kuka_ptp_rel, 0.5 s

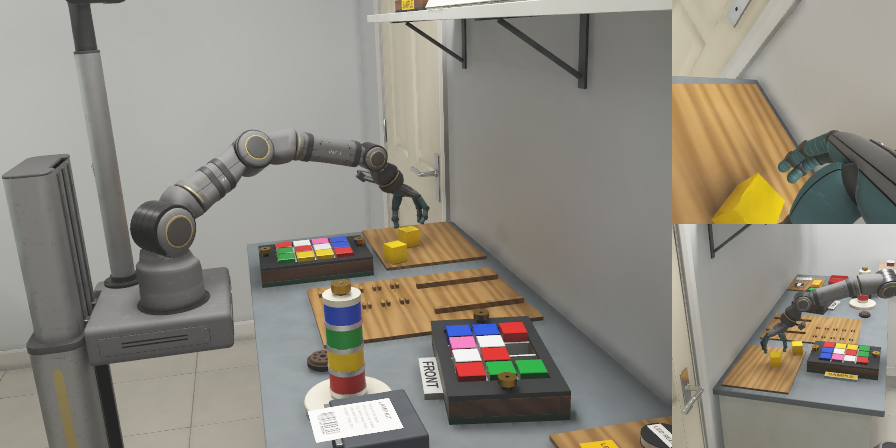R joints -40 59 -30 52 28 37 -3, 643 283 984, 0 0 -100, 95 30 0, 58, tips 13 4 105, 18 75 106, 3 74 106. Torso joints 593. Base. Camera 211 -1386 1493, 14 95 -28, 98 -16 -7

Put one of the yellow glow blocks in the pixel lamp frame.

PTP_REL {A1 0.06, A2 0.72, A3 0.67, A4 1.07, A5 0.13, A6 -1.85, A7 -0.35}
GRIP(43.5)
SET_thumb({thumb_x 0.1, thumb_y 4.8, thumb_z 0.0})
SET_index({index_x -0.1, index_y -5.0, index_z 0.0})
SET_middle({middle_x 0.1, middle_y -6.6, middle_z 0.1})
